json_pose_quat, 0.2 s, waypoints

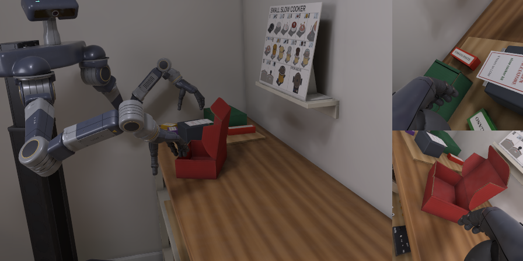R 536 -266 986, 6 17 -98, 34 93 18, 96, tips 15 -12 123, 21 105 124, 4 106 125, -13 107 122, -28 104 102. L 428 447 991, 0 0 -100, -100 -8 0, 92, tips 15 7 125, 21 -100 125, 4 -100 125, -13 -101 122, -27 -97 106. Base. Camera 933 -1383 1421, -25 93 -28, 97 24 -6
{"right": {"position": [0.536, -0.266, 0.986], "rotation": [0.015, 0.172, 0.981, 0.087], "gripper": 0.096, "thumb": [0.015, -0.012, 0.123], "index": [0.021, 0.105, 0.124], "middle": [0.004, 0.106, 0.125], "ring": [-0.013, 0.107, 0.122], "little": [-0.028, 0.104, 0.102]}, "left": {"position": [0.428, 0.447, 0.991], "rotation": [0.001, 0.736, -0.677, -0.002], "gripper": 0.092, "thumb": [0.015, 0.007, 0.125], "index": [0.021, -0.100, 0.125], "middle": [0.004, -0.100, 0.125], "ring": [-0.013, -0.101, 0.122], "little": [-0.027, -0.097, 0.106]}, "base": [0.000, 0.000, 0.000]}

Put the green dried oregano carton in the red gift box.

{"right": {"rotation": [0.015, 0.172, 0.981, 0.088], "thumb": [0.015, -0.011, 0.123], "index": [0.021, 0.106, 0.124], "middle": [0.004, 0.107, 0.125]}, "left": {"position": [0.430, 0.445, 0.967], "rotation": [0.002, 0.739, -0.673, -0.002], "gripper": 0.091, "thumb": [0.015, 0.006, 0.124], "little": [-0.028, -0.100, 0.104]}}
